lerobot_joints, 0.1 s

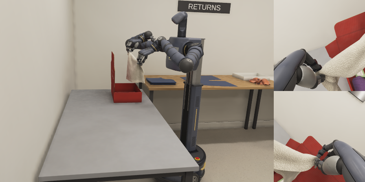R joints 89 43 -64 140 46 -103 78, 467 -113 394, 40 2 -91, 91 7 40, 0, tips 20 52 121, 21 68 125, 3 43 124, -13 53 121, -27 55 109. L joints 70 43 -53 135 51 -94 78, 474 97 333, 16 -26 -95, -98 3 -17, 1, tips 14 -35 125, 19 -52 126, 5 -50 126, -12 -47 122, -28 -88 110. Torso joints 731. Base. Camera 1275 1716 586, -42 -87 -25, -90 43 3
{"right_j1.pos": 89.3, "right_j2.pos": 42.6, "right_j3.pos": -64.3, "right_j4.pos": 140.1, "right_j5.pos": 46.3, "right_j6.pos": -103.0, "right_j7.pos": 78.1, "right_grip.pos": 0, "right_thumb_x.pos": 19.6, "right_thumb_y.pos": 52.1, "right_thumb_z.pos": 120.8, "right_index_x.pos": 21.3, "right_index_y.pos": 67.7, "right_index_z.pos": 124.7, "right_middle_x.pos": 3.3, "right_middle_y.pos": 43.3, "right_middle_z.pos": 123.8, "right_ring_x.pos": -12.8, "right_ring_y.pos": 52.6, "right_ring_z.pos": 121.1, "right_little_x.pos": -27.2, "right_little_y.pos": 54.6, "right_little_z.pos": 109.5, "left_j1.pos": 70.3, "left_j2.pos": 43.5, "left_j3.pos": -53.0, "left_j4.pos": 134.7, "left_j5.pos": 50.6, "left_j6.pos": -93.7, "left_j7.pos": 77.5, "left_grip.pos": 1, "left_thumb_x.pos": 13.8, "left_thumb_y.pos": -34.9, "left_thumb_z.pos": 124.6, "left_index_x.pos": 18.6, "left_index_y.pos": -51.8, "left_index_z.pos": 125.9, "left_middle_x.pos": 5.4, "left_middle_y.pos": -50.4, "left_middle_z.pos": 125.8, "left_ring_x.pos": -12.3, "left_ring_y.pos": -46.7, "left_ring_z.pos": 121.6, "left_little_x.pos": -28.0, "left_little_y.pos": -88.0, "left_little_z.pos": 109.6, "t1.pos": 731.2, "forward.pos": 0.0, "left.pos": 0.0, "turn_left.pos": 0.0}

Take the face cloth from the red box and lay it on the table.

{"right_j1.pos": 89.4, "right_j2.pos": 42.9, "right_j3.pos": -64.1, "right_j4.pos": 140.5, "right_j5.pos": 46.6, "right_j6.pos": -103.2, "right_j7.pos": 78.2, "right_grip.pos": 0, "right_thumb_x.pos": 18.6, "right_thumb_y.pos": 69.7, "right_thumb_z.pos": 110.9, "right_index_x.pos": 20.7, "right_index_y.pos": 55.7, "right_index_z.pos": 121.4, "right_middle_x.pos": 4.5, "right_middle_y.pos": 39.8, "right_middle_z.pos": 121.5, "right_ring_x.pos": -12.7, "right_ring_y.pos": 53.3, "right_ring_z.pos": 121.1, "right_little_x.pos": -27.1, "right_little_y.pos": 55.3, "right_little_z.pos": 109.5, "left_j1.pos": 70.5, "left_j2.pos": 43.3, "left_j3.pos": -53.0, "left_j4.pos": 135.0, "left_j5.pos": 50.6, "left_j6.pos": -94.1, "left_j7.pos": 77.8, "left_grip.pos": 0, "left_thumb_x.pos": 18.9, "left_thumb_y.pos": -65.4, "left_thumb_z.pos": 111.0, "left_index_x.pos": 19.6, "left_index_y.pos": -33.5, "left_index_z.pos": 118.0, "left_middle_x.pos": 5.1, "left_middle_y.pos": -41.2, "left_middle_z.pos": 120.8, "left_ring_x.pos": -12.3, "left_ring_y.pos": -46.8, "left_ring_z.pos": 121.7, "left_little_x.pos": -28.0, "left_little_y.pos": -89.0, "left_little_z.pos": 109.6, "t1.pos": 731.3, "forward.pos": 16.4, "left.pos": 0.5, "turn_left.pos": 3.7}
